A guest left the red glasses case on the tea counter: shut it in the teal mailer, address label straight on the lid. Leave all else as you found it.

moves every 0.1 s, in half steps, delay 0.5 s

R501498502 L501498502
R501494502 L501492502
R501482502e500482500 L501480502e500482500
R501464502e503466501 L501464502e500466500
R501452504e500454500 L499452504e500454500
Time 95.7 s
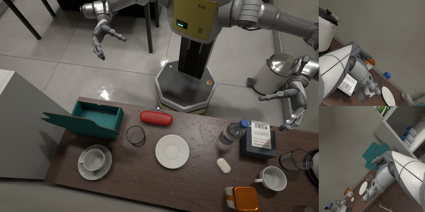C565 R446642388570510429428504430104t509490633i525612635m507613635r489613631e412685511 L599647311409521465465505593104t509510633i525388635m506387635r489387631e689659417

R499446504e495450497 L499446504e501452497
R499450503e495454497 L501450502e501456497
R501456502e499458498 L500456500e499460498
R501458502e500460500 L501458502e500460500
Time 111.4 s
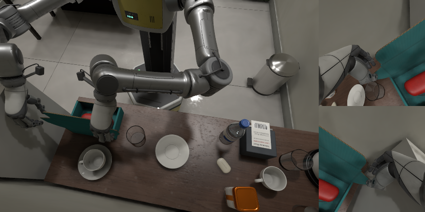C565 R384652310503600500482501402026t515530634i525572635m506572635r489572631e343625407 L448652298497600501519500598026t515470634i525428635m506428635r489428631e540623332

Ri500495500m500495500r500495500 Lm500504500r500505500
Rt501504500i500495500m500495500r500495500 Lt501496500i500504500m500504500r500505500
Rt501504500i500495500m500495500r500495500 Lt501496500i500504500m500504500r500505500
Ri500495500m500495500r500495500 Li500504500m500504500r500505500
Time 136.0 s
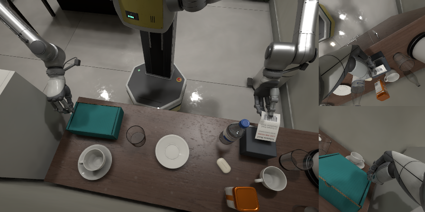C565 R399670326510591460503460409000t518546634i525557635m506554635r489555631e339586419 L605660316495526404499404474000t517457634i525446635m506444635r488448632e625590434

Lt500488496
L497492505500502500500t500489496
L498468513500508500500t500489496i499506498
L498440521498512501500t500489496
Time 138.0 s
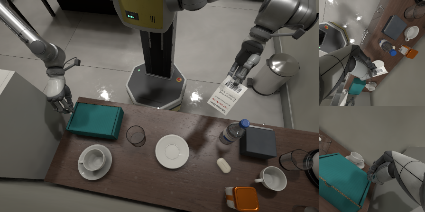C565 R399670326510591460503459409000t518546634i525557635m506554635r489555631e339586419 L554627328441526423484403480000t517459634i525448635m506444635r488448632e626591432

L386528489500526500500t499488496
L386528489500526500500t499488496
L386528489500526500500t499488496e439490379
L385528488500526500500t499488496i499503499e427490380
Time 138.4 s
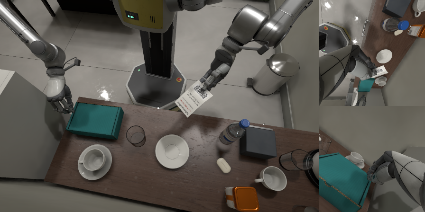C565 R399670326510591460503460409000t518546634i525557635m506554635r489555631e339586419 L529633326428526436480403483000t517458634i525447635m507444635r488448632e623586410

L385528488498526501500t499488496e421496386
L383530488500526500500t499488496e418504391
L385528488500524500500t499488496e410512398
L385528488500524500500t499488496e406518406
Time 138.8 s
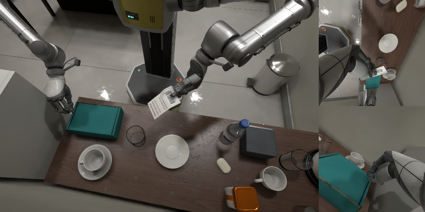C565 R399670326510591460503460409000t518546634i525557635m506554635r489555631e339586419 L504639324417526451477404487000t517459634i524448635m507444635r488448632e612584384

L385530488498526501500t499488496e404526415
L385530488499526503500t499488496e398534423
L390528490501522502500t499488496
L396530490500520500500t499488496
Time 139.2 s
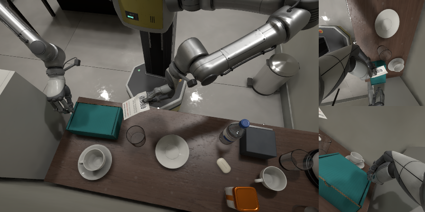C565 R399670326510591460503460409000t518546634i525557635m506554635r489555631e339586419 L478646322409526468475404491000t517458634i524447635m507444635r488448632e594584361

L413534496498514501500t499488496
L431536501498508501500t499488496
L443540505t499488496
L450542507t499488496
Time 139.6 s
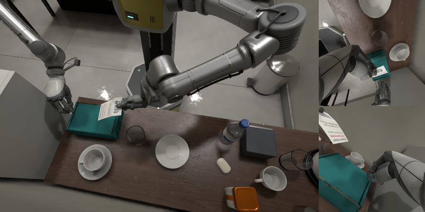C565 R399670326510591460503460409000t518546634i525557635m506554635r489555631e339586419 L453652320404526486474403496000t517458634i524447635m507444635r488448632e574590345

L460540506499500496500t498488496i500503499
L474536504499500490500t498488496
L487532504499500484500t498488496
L494528502497500478500t498488496
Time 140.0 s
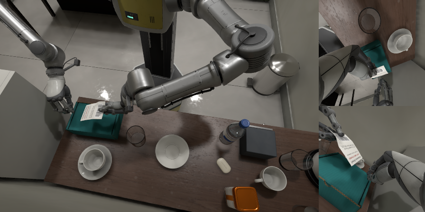C565 R399670326510591460503459409000t518546634i525557635m506554635r489555631e339586420 L437660320404526494474403498000t517458634i524447635m507444635r488448632e558596337

L499522503497498471500t498488496
L499514503498498467500t498489496e433466500
L499510503497500463500t498489496
L498506501496500461500t498489496
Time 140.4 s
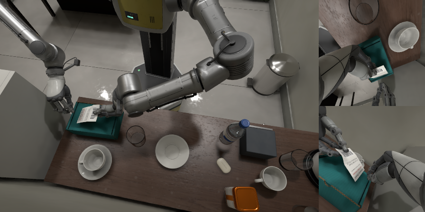C565 R399670326510591460503459409000t518546634i525557635m506554635r489555631e339586420 L430669320406533494467405499000t517458634i525447635m507444635r488448632e548598334

L498504501497500463500t498489496
L497502503497500470500t498489496
L499502503499498484500t498489496
Lt498489496
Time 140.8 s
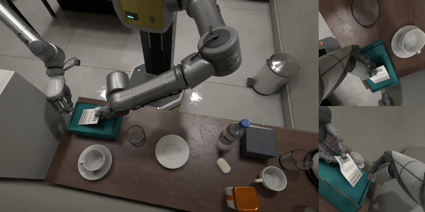C565 R399670326510591460503459409000t518546634i525557635m506554635r489555631e339586419 L430674320416553493446416501000t517458634i525447635m507444635r488448632e535591334

L504498501499500498500t498489496
Lt498489496
Lt498489496
Lt498489496
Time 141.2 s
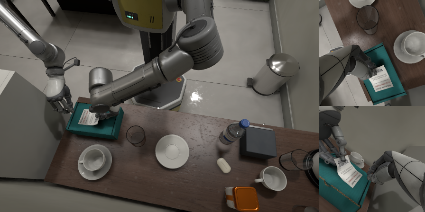C565 R399670326510591460503459409000t518546634i525557635m506554635r489555631e339586419 L430675320429570492430429502000t517458634i525447635m507444635r488448632e523586336

Lt498489496
L503500503t498489497
L505500503t498489497
Lt498489496
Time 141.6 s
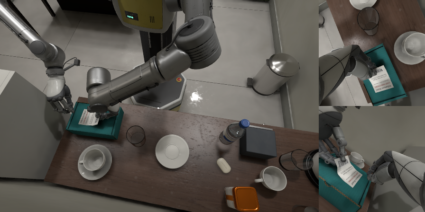C565 R399670326510591460503459409000t518546634i525557635m506554635r489555631e339586419 L430675320430571491429430502000t517458634i525447635m507444635r488448632e523586336

Lt498489496
Lt498489496
Lt498489496
R512502498 Lt498489496
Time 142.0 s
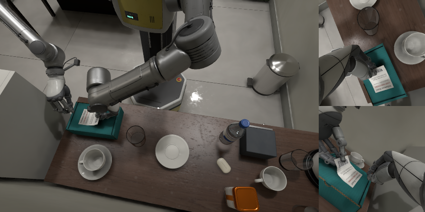C565 R399670326510591460503459409000t518546634i525557635m506554635r489555631e339586419 L430676320430571491429429502000t517458634i525447635m507444635r488448632e523586336

R531510490e506530473 Lt498489496
R543518484e509542462 Lt498489496
R545522484 Lt498489496
R536520489 Lt498489496
R524518495 Lt498489497
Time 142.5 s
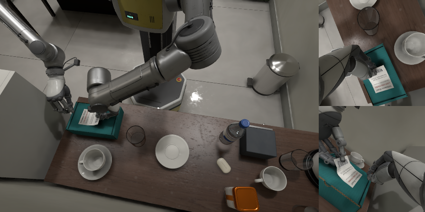C565 R399670326510591460503459409000t518546634i525557635m506554635r489555631e339587419 L430676320430571491429429502000t517458634i525447635m507444635r488448632e523586336

R512516498 Lt498489497
R506518500 Lt498489497
R503520501 Lt498489496
R503520501 Lt498489496
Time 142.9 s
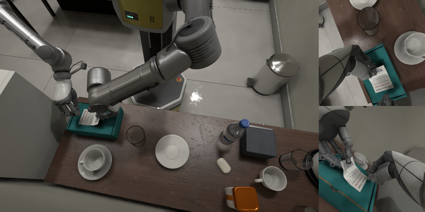C565 R407674323510591460503460409000t518546634i525557635m506554635r489555631e342594411 L430676320430571491429430502000t517458634i525447635m507444635r488448632e523586336

R503516501 L501498502t499495498i499502499m500502499
Rt500508497i498494498m500497499 L498496501t500500501i500501500m500500501
Rt501514494i497489496m500495497 L496494501496500501500t500501500i500499500m500499500r500499500
Rt501515493i497488495m500494497 L494494502489500504500
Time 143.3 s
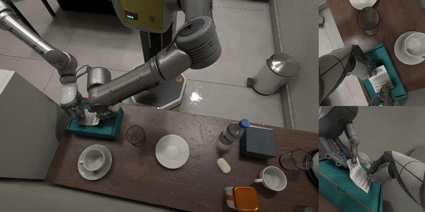C565 R409678322510591460503460409000t518546634i525557635m506554635r489555631e342598409 L430676320430571491429429502000t517458635i525447635m507444635r488448632e523586336

Rt501515493 L495494506482500503500t500500499i500497501m500498499r500498500
Rt501514494 L498492507476500503500i500496501m500498500r500498500
Rt501514494 L504496505480500502500t500503499i501491501m500494500r500494500
Rt501514494 L513496502490500501500t499507499i500489498m500492500r500492500
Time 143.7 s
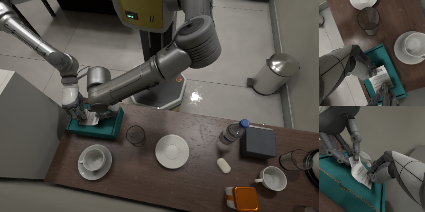C565 R409680322511591460503459409000t518549633i525558636m506555635r489555631e342599409 L430675321430570491429429502000t517460635i525447635m507444636r488448632e523586336

Rt501514494 L525498499500500500500t499508500i501480499m500491500r500486500
Rt501514494 L530498495506500498500t499505500i501477498r500491500
Rt501514494 L534496496512500498500t500501500i500492500r500494500
Rt501514494 L538496494516500499500t500498500i500503501
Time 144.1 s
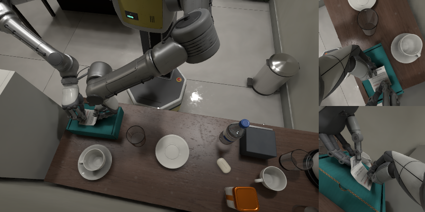C565 R409680322510591459503459409000t519550632i524558636m506554634r489555631e342599409 L429674321428566481431429512001t517461635i525446636m507442635r488446631e520580338

Rt501514494 L539496492516500499500i499508500
Rt501514494 L539496492518500497500i500505500e541514496
Rt501514494 L530496495514500498500
Rt501514494 L514498498
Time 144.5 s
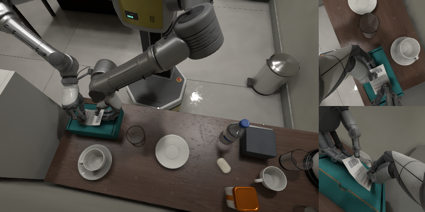C565 R409680322510591459503459409000t519550632i524558636m506554634r489555631e342599409 L434674320428567482431429512023t515468634i525425635m507433635r488433631e526580338

Rt501514494
Rt501514494
Rt501514494
Rt501514494 L504504501
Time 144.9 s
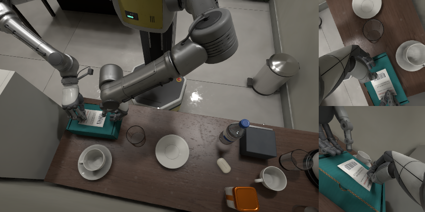C565 R409680322510591459503459409000t519550632i524558636m506554634r489555631e342599409 L442673319429570490429429502018t516466634i525432635m507432635r488432631e535583337

R501504504t501514494 L506512500
R505504509t501514494 L506516500
R510502518t501514494 L504514501
R521502521t501514494 L503508501
